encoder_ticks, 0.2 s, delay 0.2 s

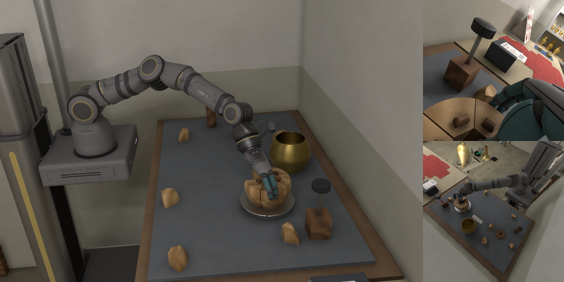R joints 4 62 -51 61 24 36 54, 589 -363 90, 25 -2 -97, 9 -100 4, 45, tips 13 9 105, 18 67 105, 4 67 105. Torso joints 459. Base. Camera 419 -1230 694, 2 89 -46, 100 -6 -5
2093,2757,1473,2742,2316,2463,2667,45,13,9,105,18,67,105,4,67,105,459,0,0,2048

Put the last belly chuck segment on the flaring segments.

2091,2716,1464,2723,2305,2512,2656,56,13,4,105,18,73,105,4,74,105,459,0,0,2048
